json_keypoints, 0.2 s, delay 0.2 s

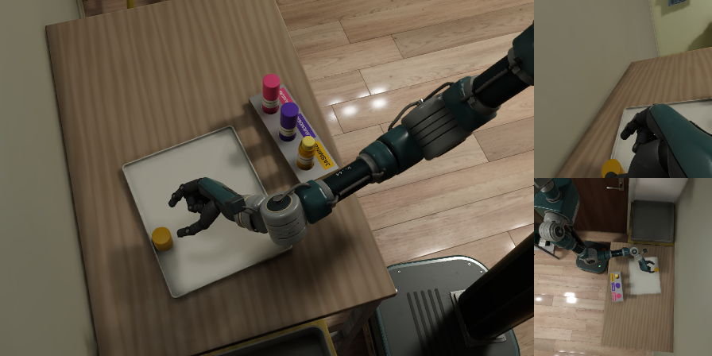R 690 -144 924, 81 13 -58, 17 -99 0, 31, tips 15 15 125, 15 78 126, 6 44 74, -10 40 66, -22 39 60. Camera 614 297 1896, -9 -45 -89, -99 16 2
{"arm": {"points": [593.1, -160.1, 993.5, 685.6, -118.9, 924.4, 694.1, -169.0, 924.5], "thumb": [14.9, 15.2, 124.8], "index": [15.3, 78.0, 125.6], "middle": [6.2, 43.9, 74.0], "ring": [-10.2, 40.3, 65.8], "little": [-21.7, 39.0, 59.6]}}

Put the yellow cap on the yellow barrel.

{"arm": {"points": [608.6, -157.5, 977.6, 701.0, -115.9, 908.5, 709.6, -165.8, 908.5], "thumb": [14.9, 15.1, 124.8], "index": [15.4, 77.7, 125.6], "ring": [-10.3, 40.2, 65.2], "little": [-21.4, 38.9, 59.6]}}
